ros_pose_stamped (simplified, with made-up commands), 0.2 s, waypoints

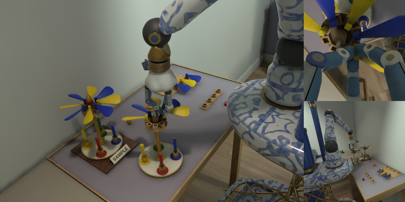R 293 338 229, 2 1 -100, -71 -71 -2, 2, tips 0 -7 146, 9 3 147, -10 3 146. Base. Camera -209 798 761, 62 -52 -59, -69 -71 -10
pose: {position: {x: 0.2931, y: 0.3382, z: 0.2286}, orientation: {x: -0.923, y: 0.384, z: -0.009, w: 0.007}}
gripper: {position: 0.0019}
thumb: {thumb_x: 0.0000, thumb_y: -0.0068, thumb_z: 0.1458}
index: {index_x: 0.0092, index_y: 0.0029, index_z: 0.1467}
middle: {middle_x: -0.0098, middle_y: 0.0032, middle_z: 0.1461}
base: {forward: 0.0000, left: 0.0000, turn_left: 0.000}

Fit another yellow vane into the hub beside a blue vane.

pose: {position: {x: 0.2919, y: 0.3394, z: 0.2243}, orientation: {x: -0.921, y: 0.389, z: -0.009, w: 0.007}}
gripper: {position: 0.0000}
thumb: {thumb_x: 0.0000, thumb_y: -0.0036, thumb_z: 0.1443}
index: {index_x: -0.0029, index_y: -0.0007, index_z: 0.1407}
middle: {middle_x: 0.0031, middle_y: -0.0008, middle_z: 0.1392}
